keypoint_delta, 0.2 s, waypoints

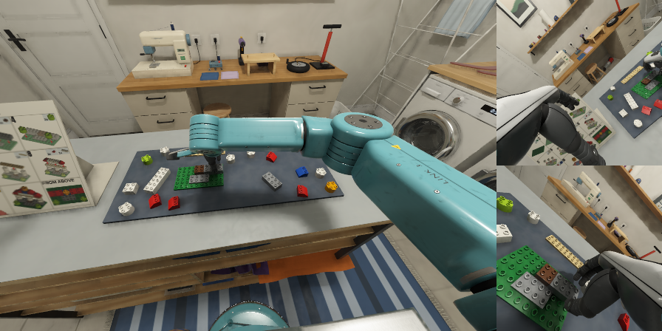R -108 397 379, 0 100 2, -8 -2 100, 37, tips 15 22 124, 24 74 125, 6 73 125. L -439 82 167, 0 100 0, 12 0 -99, 96, tips 15 12 123, 21 -106 124, 4 -106 125. Base. Head -7 47. Camera 1316, 0 73 68, 100 0 0

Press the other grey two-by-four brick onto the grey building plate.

R542487491486500491514500509t500494500i500503500m500504500 L501500500 E501500
